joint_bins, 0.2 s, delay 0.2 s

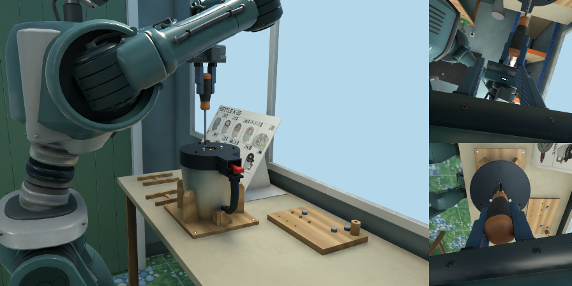R joints 116 4 -88 89 -65 94 -17, 367 65 1142, 0 0 -100, 97 24 0, 29. L joints 140 73 -123 107 -14 78 115, 351 201 1230, -18 -87 -46, 98 -16 -9, 46. Torso joints 411. Base. Camera -63 -829 1207, 45 87 -21, 89 -46 1

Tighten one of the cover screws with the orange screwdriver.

130 128 130 125 130 131 127 1 128 128 128 128 128 128 128 108 128 128 128 128
